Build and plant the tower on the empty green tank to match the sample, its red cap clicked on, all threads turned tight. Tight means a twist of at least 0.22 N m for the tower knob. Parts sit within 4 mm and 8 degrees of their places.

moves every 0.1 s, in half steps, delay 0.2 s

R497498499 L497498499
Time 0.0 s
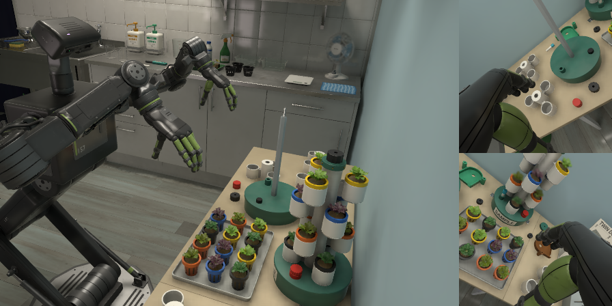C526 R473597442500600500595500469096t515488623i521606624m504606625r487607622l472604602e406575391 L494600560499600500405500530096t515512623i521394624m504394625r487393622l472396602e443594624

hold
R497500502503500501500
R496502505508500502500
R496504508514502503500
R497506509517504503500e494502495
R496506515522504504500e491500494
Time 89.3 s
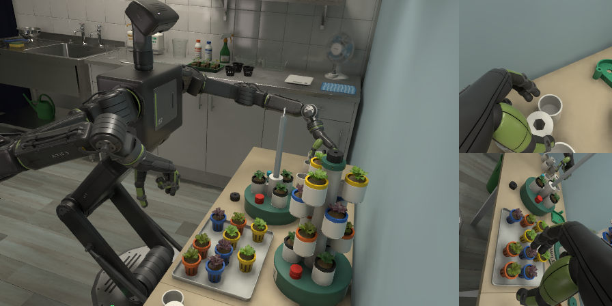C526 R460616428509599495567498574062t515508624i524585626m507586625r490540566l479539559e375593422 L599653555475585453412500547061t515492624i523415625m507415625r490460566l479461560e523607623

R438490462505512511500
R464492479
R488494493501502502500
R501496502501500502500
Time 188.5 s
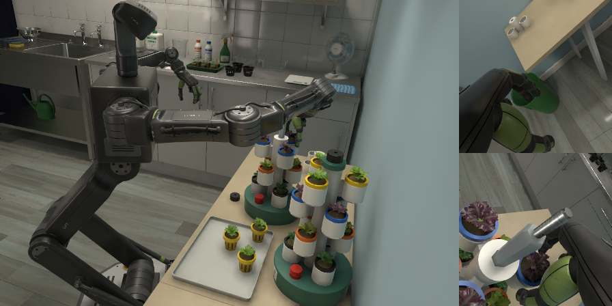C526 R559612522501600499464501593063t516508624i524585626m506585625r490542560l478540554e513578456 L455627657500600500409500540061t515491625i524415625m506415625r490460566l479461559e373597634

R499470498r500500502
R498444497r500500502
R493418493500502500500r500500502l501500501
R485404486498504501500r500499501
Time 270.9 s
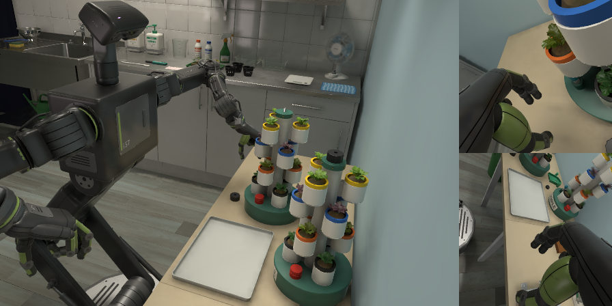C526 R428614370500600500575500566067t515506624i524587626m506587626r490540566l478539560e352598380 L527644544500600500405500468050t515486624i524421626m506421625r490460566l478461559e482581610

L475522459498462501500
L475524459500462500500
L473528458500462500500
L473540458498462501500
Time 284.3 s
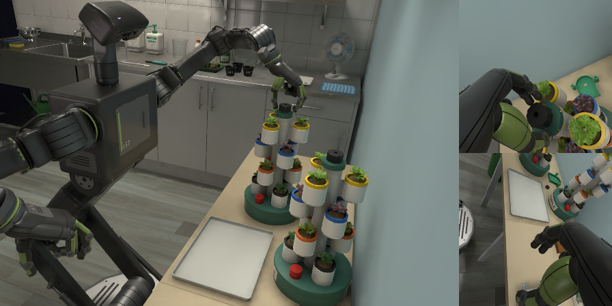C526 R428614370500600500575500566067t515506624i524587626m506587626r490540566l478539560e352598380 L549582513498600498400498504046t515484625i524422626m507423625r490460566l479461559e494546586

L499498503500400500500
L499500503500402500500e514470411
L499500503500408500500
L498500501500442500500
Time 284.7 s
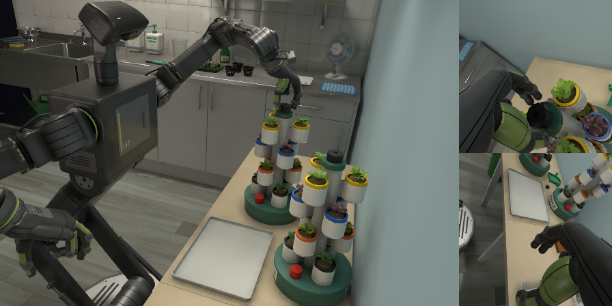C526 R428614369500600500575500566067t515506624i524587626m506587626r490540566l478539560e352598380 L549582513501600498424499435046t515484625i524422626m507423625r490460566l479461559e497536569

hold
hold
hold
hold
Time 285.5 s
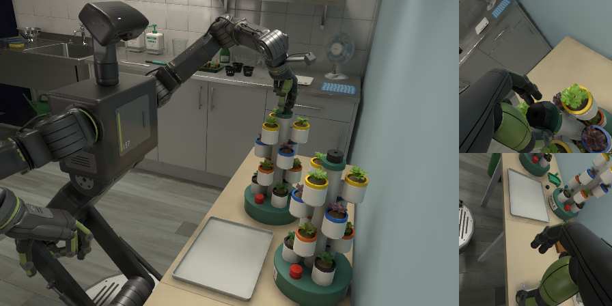C526 R428614369500600500575500566067t515506624i524587626m506587626r490540566l478539560e352598380 L549582513501600498450499413046t515484625i524422626m507423625r490460566l479461559e499534558

hold
Le487484492
Le477470484
Le473466482
Le472468480
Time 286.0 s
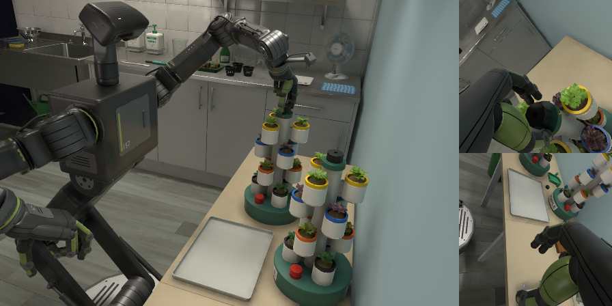C526 R428614370500600500575500566067t515506624i524587626m506587626r490540566l478539560e352598380 L549582513501600498450499413046t515484625i524422626m507423625r490460566l479461559e498533557

Le477476484
hold
hold
hold
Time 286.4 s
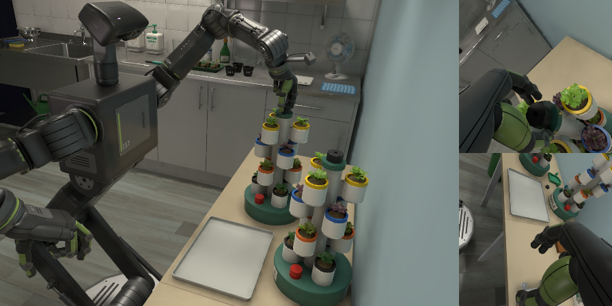C526 R428614369500600500576500566067t515506624i524587626m506587626r490540566l478539560e352598380 L549582513501600498450499413046t515484625i524422626m507423625r490460566l479461559e492526554

L499498503501498502500t500495500i500505500m500504501
L498496501502500503500
L500496500502500503500t499495500i500506500m500505500
L501498502501506502500t499496500i500506500m500506500
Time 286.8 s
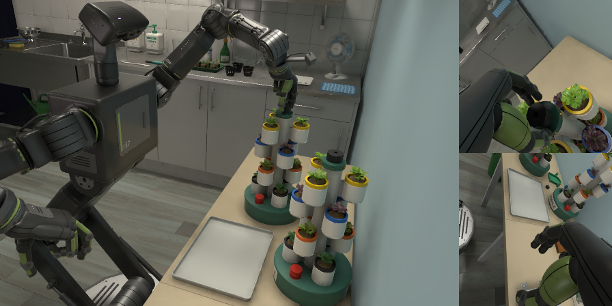C526 R428614370500600500575500566067t515506624i524587626m506587626r490540566l478539560e352598380 L549582513500600499451499413042t516482625i524425626m507425626r490460566l479461559e492526553

L499500503500542500500t500496500i500506500m500506500e503512544
L499500503500578500500t500495500i500506500m500502500
L499500503500596500500t500494499i499504499m500504498e506542600
L499500503500600500500t501481495i498508497m499509496r500499498l500500498
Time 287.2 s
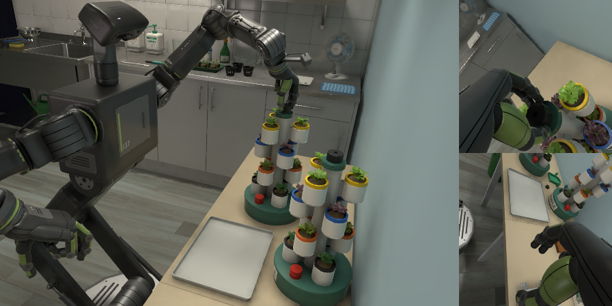C526 R428614369500600500575500566067t515506624i524587626m506587626r490540566l478539560e352598380 L549582512499600500433499425033t515478625i524431626m507430626r490460566l479461559e492527557

L499500503500598500500t502470490i498514495m499514494r500500497
L499498503500598500500t502467488i498516495m499515494r500500497l501500497
L499498503498598501500t501468488i498517495m500516494r500500497e494556572
L499498503498598501500r500500497l501499498
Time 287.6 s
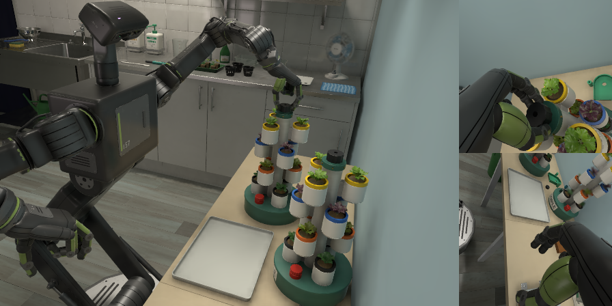C526 R428614370500600500575500566067t515506624i524587626m506587626r490540566l478539560e352598380 L549582512499600501401499490029t516476624i524432625m506431625r490460564l478460557e493537577

L501498502500600500500r500500497l500499498
L502498503500600500500r500500497l500500498
L501498502498598501500l500500498e517538508
L501498502499598503500t500469488r500499497l500499498
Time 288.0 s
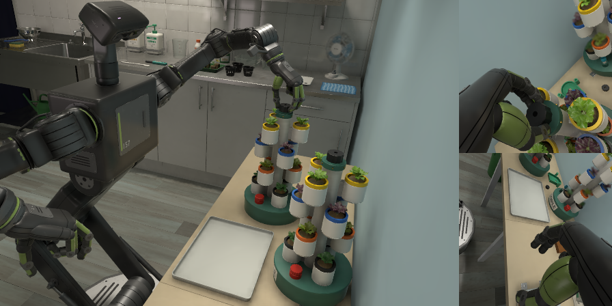C526 R428614370500600500575500566067t515506624i524587626m506587626r490540566l478539560e352598380 L549582513500600501420499560029t516475624i524432625m507431625r490460560l479460555e493549590

L501498502499600503500
L503498501499600503500e542514455
L503498501499600503500r499499499l500499498
L503498501499600503500
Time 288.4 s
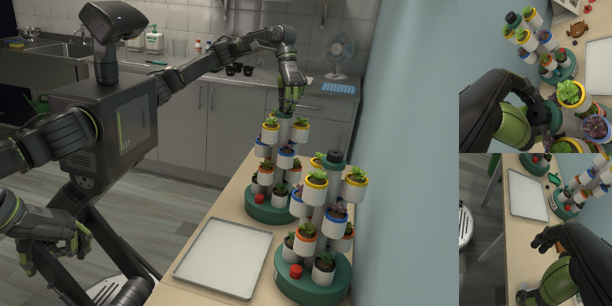C526 R428614370500600500575500566067t515506624i524587626m506587626r490540566l478539560e352598380 L549582513500600501481499598029t516476624i524432625m507431625r490459557l478459552e498556589

L503498501499600503500e546498411
L502498499499594503500t500469489r500498499
L502498499500558500500
L502498499500522500500
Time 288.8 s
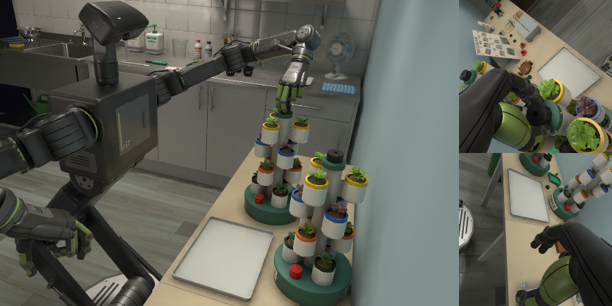C526 R428614370500600500575500566067t515506624i524587626m506587626r490540566l478539560e352598380 L549582513501600500552500585029t516475624i524432625m507431625r490458556l478458551e507558574

hold
hold
Lt499476493i498513497m499512496
Lt500492498i499504499m500504499
Lt500501500i500499500m500499500
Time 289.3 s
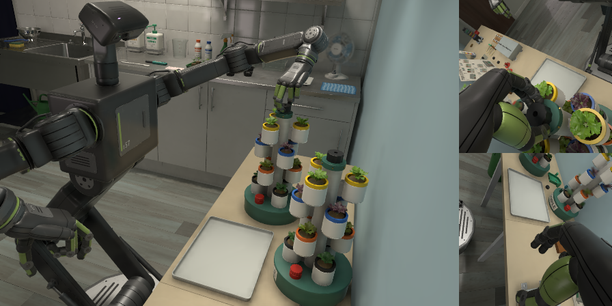C526 R428614370500600500575500566067t515506624i524587626m506587626r490540566l478539560e352598380 L549582513501600500567500575030t516476624i524432625m507431625r490457556l478458550e510558567

L502498499t500503500i500497500m500497500
Lt500504500i500495500m500495500
Lt499508500i500491500m500491500r500502504l500502504
Li500494500m500495500r500501503l501503504
Lt499503500r500502507l500501504
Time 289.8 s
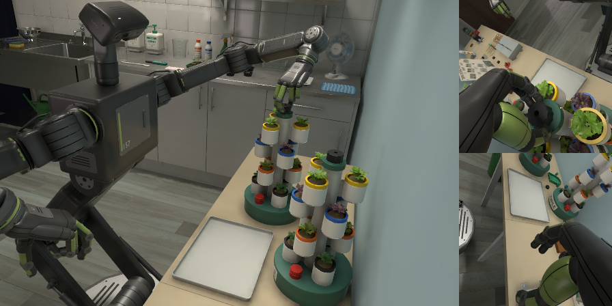C526 R428614369500600500575500566067t515506624i524587626m506587626r490540566l478539560e352598380 L549582513501600500567500575038t516480624i524427625m507426625r490457556l478458551e511558566

Lr500501504l500500502
Lr500500504l500500502
L498498501500492500500r500500502
L499498503500456500500t500499500r500500502l500500502
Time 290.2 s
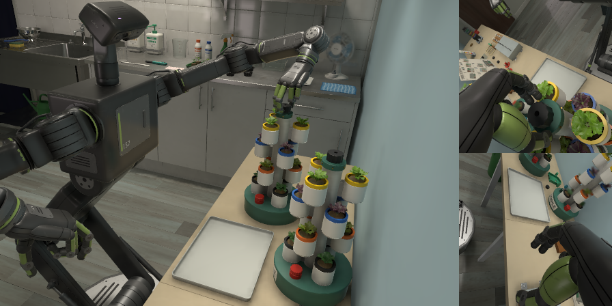C526 R428614369500600500575500566067t515506624i524587626m506587626r490540566l478539560e352598380 L549582513500600500566500575047t515485624i524422625m507422625r490459562l478460555e511558566

L498498504500416500500r500500502e464498582
L497498507500396500500r500500502l500500502
L496498505499392498500r500501501
L498498501499392498500r500501501l501500501e447488568
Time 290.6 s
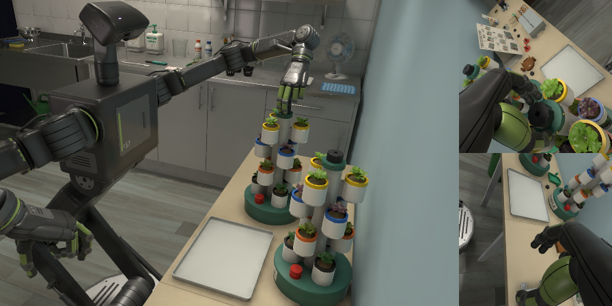C526 R428614369500600500575500566067t515506624i524587626m506587626r490540566l478539560e352598380 L549582512500600501530499595046t515484624i524422625m507422625r490459565l478460557e507558575

L500498500497392499500l501500501
L500498500497394499500
L498498501499396498500l500501501e467464513
L498498501500398500500
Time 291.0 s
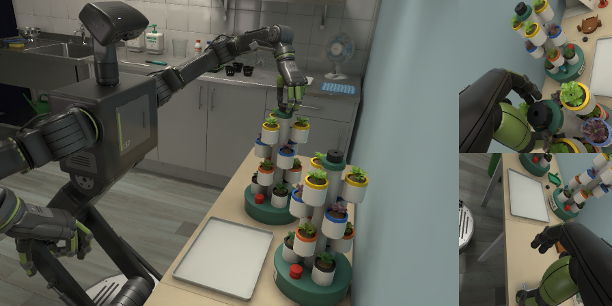C526 R428614370500600500575500566067t515506624i524587626m506587626r490540566l478539560e352598380 L549582513500600501452499588046t515484624i524422625m507422625r490460566l479460559e496555590

L500498500499398498500
L503500501499394498500e495438453
L503500501500392500500
L501498502500392500500e506436416
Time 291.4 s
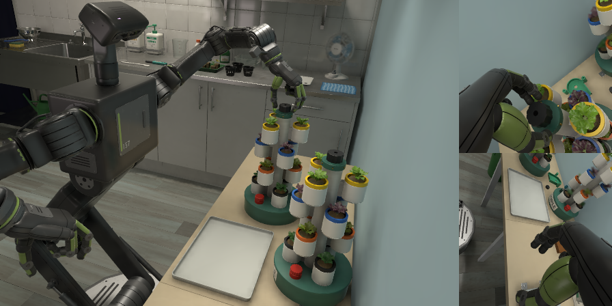C526 R428614370500600500575500566067t515506624i524587626m506587626r490540566l478539560e352598380 L549582513500600501405499530046t515484624i524422625m507422625r490460566l478461560e492546589

L501498502500392500500
L501500502500392500500e513456399
L501502502500392500500
L500500500500392500500
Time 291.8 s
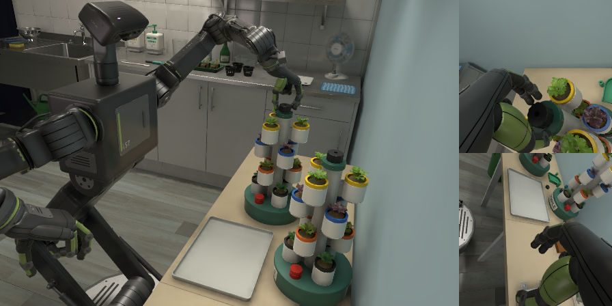C526 R428614369500600500575500566067t515506624i524587626m506587626r490540566l478539560e352598380 L549582513499600500413500451046t515484624i524422625m507422625r490460566l478461560e492533572

L500500500499396498500e519500407
L501500502499430498500
L499498503500472500500
hold
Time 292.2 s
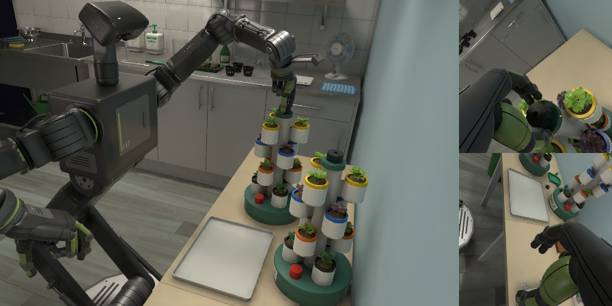C526 R428614369500600500575500566067t515506624i524587626m506587626r490540566l478539560e352598380 L549582512500600500471500404046t515484624i524422625m507422625r490460566l478461560e496530551

hold
hold
hold
hold
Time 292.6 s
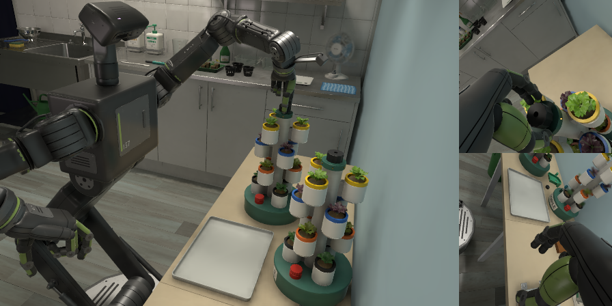C526 R428614370500600500575500566067t515506624i524587626m506587626r490540566l478539560e352598380 L549582513500600500477500403046t515484624i524422625m507422625r490460566l478461560e497530548

Le490488492
hold
hold
hold
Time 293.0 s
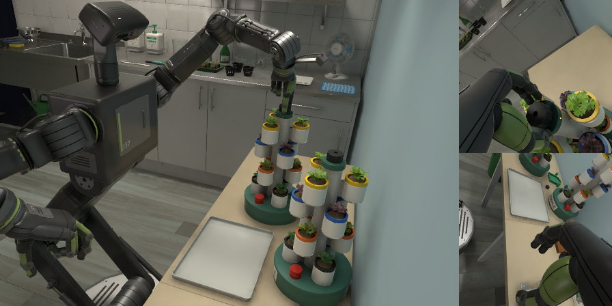C526 R428614369500600500575500566067t515506624i524587626m506587626r490540566l478539560e352598380 L549582512500600500477500403046t515484624i524422625m507422625r490460566l478461560e496529548

Lt500499500i500502500m499501500
Lt500495500i500505500m499505500
L501498504i500505500
Lt500495500i500505500m500505500
L499498503500508500500t500496500i500505500m500505500
L499498503500544500500t499500500i500506500m500505500e485490532
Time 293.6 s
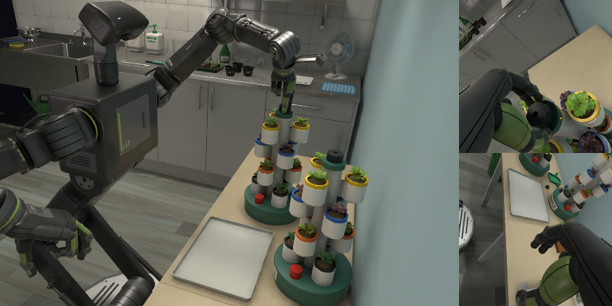C526 R428614369500600500575500566067t515506624i524587626m506587626r490540566l478539560e352598380 L549582513500600500477500403039t515480624i524426625m506426625r490460566l478461560e496529547

L501498504500584500500t499501500i500506500m500505500
L498500504498604501500t500494499i499503499m500502499
L497500502498608501500t501479495i498506498m500507497r500500497l501499498e493530607
L498500501500608500500t502468490i498512496m500512495
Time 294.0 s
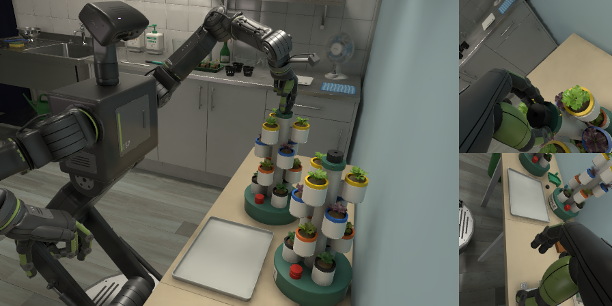C526 R428614369500600501575500566067t515506624i524587626m506587626r490540566l478539560e352598380 L549582513500600500447500415033t515480625i524432626m506431626r490460566l478461560e493528555

L501498502500606500500t502467488i498516495m500514494r500500497l501499497
L501498502500606500500i498517495m500515494r500500497
L501498502500606500500r500500497l500500498e494562577
L501498502500606500500t501472491i498516496m499514495r500500497l500500498
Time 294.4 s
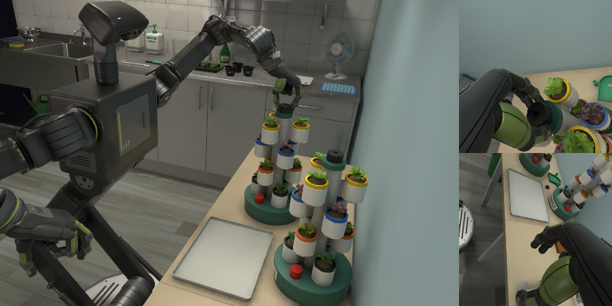C526 R428614370500600500575500566067t515506624i524587626m506587626r490540566l478539560e352598380 L549582513499600500402499480029t517476624i524431625m506431625r490460564l479460557e492536577

L501498502498604501500t501469489i498517495m499516494r500500497l500500498
L500498500499602503500l500499498e525570522
L501498502501602502500t501470490i498516495m500515495r500499497l500499498
L501498502500604500500t501473491i498514496m500513495l500499498
